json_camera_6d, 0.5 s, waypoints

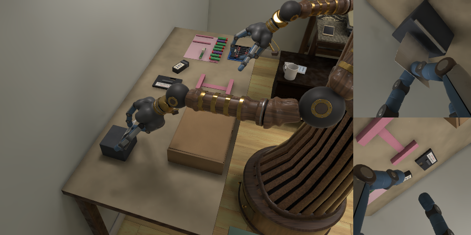R 292 -306 1344, -62 47 62, -76 -54 -35, 40, tips 0 -30 179, 146 0 157, 0 30 179, -146 0 157. L -175 30 1111, -64 36 68, 69 65 31, 0, tips 0 9 176, 125 0 173, 0 -4 176, -120 0 175. Base. Camera 1776, -1 -71 -71
{"right": {"position": [0.292, -0.306, 1.344], "rotation": [-0.171, 0.697, -0.697, -0.763, -0.541, -0.354], "gripper": 0.040, "thumb": [0.000, -0.030, 0.179], "index": [0.146, 0.000, 0.157], "middle": [0.000, 0.030, 0.179], "ring": [-0.146, 0.000, 0.157]}, "left": {"position": [-0.175, 0.030, 1.111], "rotation": [0.330, -0.672, 0.663, 0.694, 0.649, 0.312], "gripper": 0.000, "thumb": [0.000, 0.009, 0.176], "index": [0.125, 0.000, 0.173], "middle": [0.000, -0.004, 0.176], "ring": [-0.120, 0.000, 0.175]}, "base": [0.000, 0.000, 0.000]}

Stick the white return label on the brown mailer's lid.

{"right": {"position": [0.292, -0.306, 1.345], "rotation": [-0.176, 0.698, -0.694, -0.762, -0.543, -0.353], "gripper": 0.040, "thumb": [0.000, -0.030, 0.179], "index": [0.146, 0.000, 0.158], "middle": [0.000, 0.030, 0.179], "ring": [-0.146, 0.000, 0.157]}, "left": {"position": [-0.086, 0.008, 1.103], "rotation": [0.341, -0.667, 0.663, 0.712, 0.644, 0.282], "gripper": 0.000, "thumb": [0.000, -0.013, 0.160], "index": [0.125, 0.001, 0.173], "middle": [0.000, 0.031, 0.146], "ring": [-0.117, 0.000, 0.176]}, "base": [0.000, 0.000, 0.001]}
